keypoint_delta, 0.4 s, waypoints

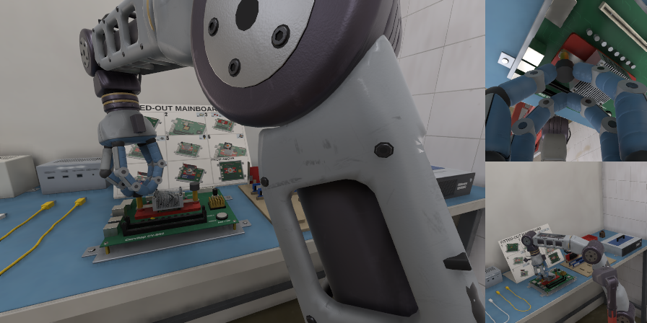R -201 132 358, 18 98 -11, 57 -1 82, 14, tips 18 -16 145, 18 14 145, -18 5 145, -18 -4 146. Base. Head -19 12. Camera 214, 0 22 98, 100 0 0

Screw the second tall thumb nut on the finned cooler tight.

R502500501495500506487500475t501531481i500454467m500458463r500544461 B500500500 E500500
